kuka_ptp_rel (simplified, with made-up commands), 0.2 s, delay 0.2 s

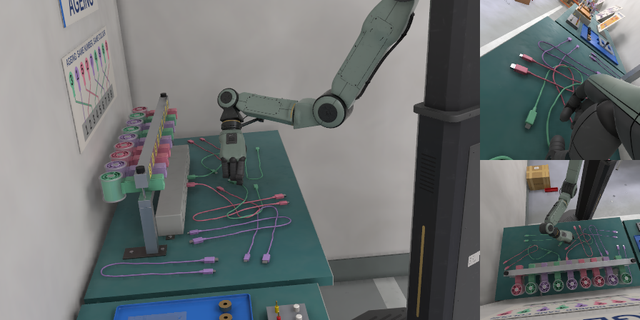R joints -30 23 73 35 -110 -106, 434 322 23, 0 -1 -100, -81 58 0, 14, tips 23 33 129, 23 80 131, 8 53 89, -13 48 80. Torso joints 699. Base. Camera -867 1088 713, 80 -47 -38, -53 -84 -7

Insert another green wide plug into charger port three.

PTP_REL {A1 0.56, A2 -0.72, A3 1.08, A4 0.67, A5 1.33, A6 2.81}
GRIP(11.7)
SET_thumb({thumb_x -1.1, thumb_y 3.4, thumb_z -0.2})
SET_index({index_x 0.1, index_y -4.8, index_z 0.0})
